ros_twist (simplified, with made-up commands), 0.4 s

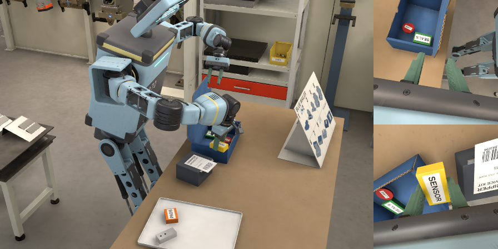R 441 -159 110, -17 5 -98, -29 -96 0, 39. L 315 209 225, 0 -71 -71, -100 1 -1, 40. Base. Camera 796 -1691 1148, -27 82 -51, 95 31 0

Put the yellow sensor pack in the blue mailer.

right_twist: {linear: {x: -0.137, y: 0.257, z: 0.001}, angular: {x: 0.00, y: 0.00, z: 0.49}}
right_gripper: {position: 0.029}
left_twist: {linear: {x: 0.000, y: 0.000, z: 0.000}, angular: {x: 0.00, y: 0.00, z: 0.00}}
left_gripper: {position: 0.040}
cmd_vel: {linear: {x: 0.000, y: 0.000}, angular: {z: 0.000}}
